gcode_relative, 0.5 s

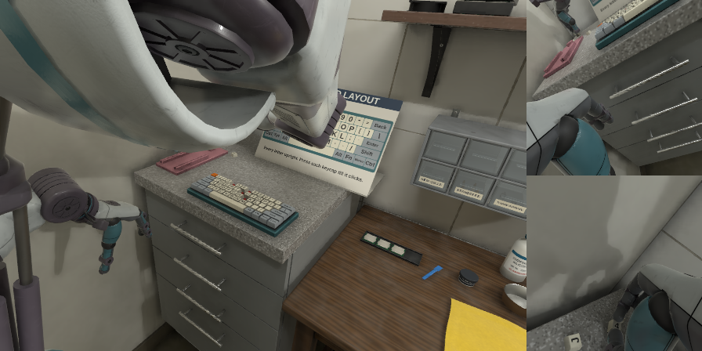R 894 171 891, 16 3 -99, 96 24 16, 3, tips 24 40 133, 27 73 136, 9 55 90. L 293 200 783, 2 2 -100, -100 1 -2, 119, tips 22 14 152, 30 -130 154, 6 -130 154. Base. Camera -162 -305 1332, 84 28 -47, 35 -93 7

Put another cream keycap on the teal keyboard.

T1 G91 G1 X-108.8 Y-49.0 Z27.0 A0.0 B0.1 C-10.0 S1.8
